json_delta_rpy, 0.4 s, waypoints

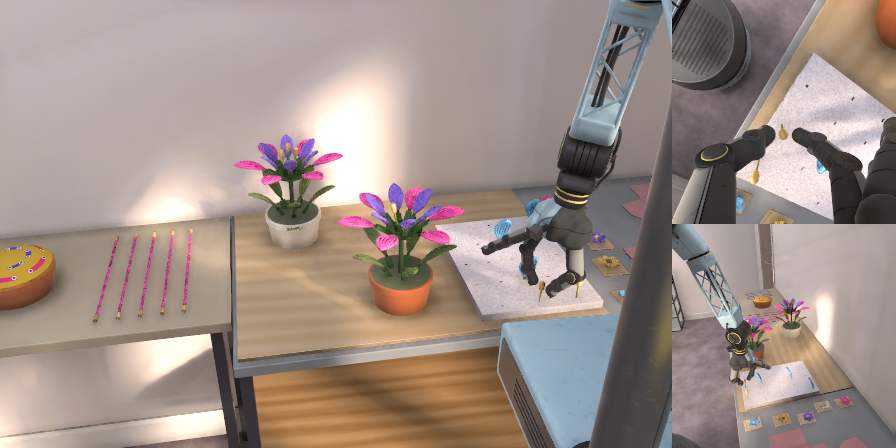R 611 -11 77, -2 16 -99, 84 54 7, 21, tips 0 -24 176, 30 125 157, 0 21 178, -30 125 157. Camera -433 467 864, 86 -6 -51, -9 -100 -3

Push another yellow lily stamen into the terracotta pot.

{"arm": {"position": {"x": 0.0, "y": 0.0, "z": 0.1}, "grip": 0.05, "thumb": {"thumb_x": 0.0, "thumb_y": 7.9, "thumb_z": 0.0}, "index": {"index_x": 0.0, "index_y": 0.2, "index_z": 0.4}, "middle": {"middle_x": 0.0, "middle_y": -8.3, "middle_z": 0.1}, "ring": {"ring_x": 0.0, "ring_y": 0.8, "ring_z": -0.4}}}
